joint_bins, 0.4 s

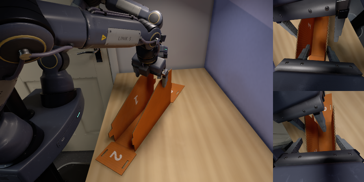R joints -10 51 33 78 -26 53 -16, 504 119 169, 3 46 -89, 89 -42 -19, 110. L joints 13 34 17 85 -3 66 -114, 509 161 162, -6 -45 -89, -89 43 -15, 55. Torso joints 534. Base. Camera 528 -455 477, -13 84 -53, 99 10 -8

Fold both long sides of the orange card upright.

116 124 110 146 107 103 142 221 130 124 128 132 128 128 128 127 128 128 128 128
